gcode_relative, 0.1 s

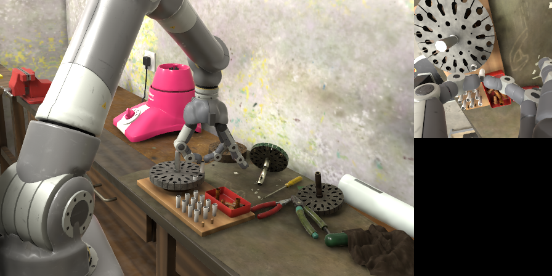R 501 383 104, -1 -1 -100, 99 -17 0, 4, tips 0 -16 158, 30 101 174, 0 11 160, -30 104 173. Camera -4 -672 611, 41 84 -35, 91 -42 5

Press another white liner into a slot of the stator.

G91 G1 X1.6 Y4.9 Z-5.2 A-0.1 B0.1 C0.3 S0.0
